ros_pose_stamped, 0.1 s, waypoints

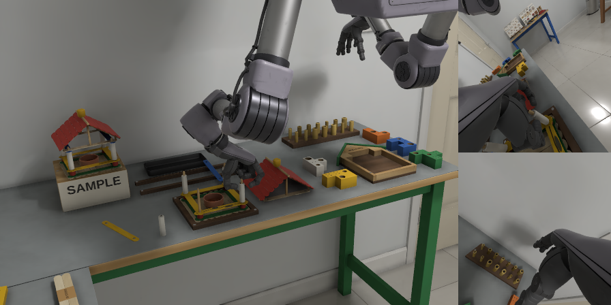R 511 -259 317, 0 0 -100, 100 0 0, 96, tips 15 -12 123, 26 105 124, 5 106 125, -16 106 122, -40 102 103. L 223 278 69, 0 0 -100, 0 100 0, 15, tips 16 -25 108, 23 -67 110, 5 -44 74, -11 -40 66, -27 -38 59. Base. Camera -826 727 628, 86 -34 -37, -39 -92 -5
right_pose: {position: {x: 0.5112, y: -0.2588, z: 0.3172}, orientation: {x: 0.707, y: 0.707, z: 0.000, w: 0.000}}
right_gripper: {position: 0.0960}
right_thumb: {thumb_x: 0.0150, thumb_y: -0.0120, thumb_z: 0.1231}
right_index: {index_x: 0.0259, index_y: 0.1054, index_z: 0.1244}
right_middle: {middle_x: 0.0050, middle_y: 0.1063, middle_z: 0.1253}
right_ring: {ring_x: -0.0161, ring_y: 0.1062, ring_z: 0.1217}
right_little: {little_x: -0.0397, little_y: 0.1020, little_z: 0.1032}
left_pose: {position: {x: 0.2231, y: 0.2781, z: 0.0690}, orientation: {x: -0.001, y: 1.000, z: 0.000, w: 0.000}}
left_gripper: {position: 0.0153}
left_thumb: {thumb_x: 0.0157, thumb_y: -0.0254, thumb_z: 0.1084}
left_index: {index_x: 0.0227, index_y: -0.0674, index_z: 0.1101}
left_middle: {middle_x: 0.0050, middle_y: -0.0438, middle_z: 0.0739}
left_ring: {ring_x: -0.0113, ring_y: -0.0400, ring_z: 0.0660}
left_little: {little_x: -0.0271, little_y: -0.0377, little_z: 0.0592}
base: {forward: 0.0000, left: 0.0000, turn_left: 0.000}

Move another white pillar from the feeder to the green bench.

right_pose: {position: {x: 0.5111, y: -0.2589, z: 0.3171}, orientation: {x: 0.707, y: 0.707, z: 0.000, w: 0.000}}
left_pose: {position: {x: 0.2228, y: 0.2782, z: 0.0677}, orientation: {x: -0.001, y: 1.000, z: 0.002, w: 0.002}}
left_gripper: {position: 0.0155}
left_thumb: {thumb_x: 0.0156, thumb_y: -0.0254, thumb_z: 0.1084}
left_index: {index_x: 0.0228, index_y: -0.0675, index_z: 0.1101}
left_middle: {middle_x: 0.0050, middle_y: -0.0438, middle_z: 0.0733}
left_ring: {ring_x: -0.0114, ring_y: -0.0401, ring_z: 0.0654}
left_little: {little_x: -0.0273, little_y: -0.0375, little_z: 0.0580}
base: {forward: 0.0006, left: -0.0007, turn_left: 0.000}
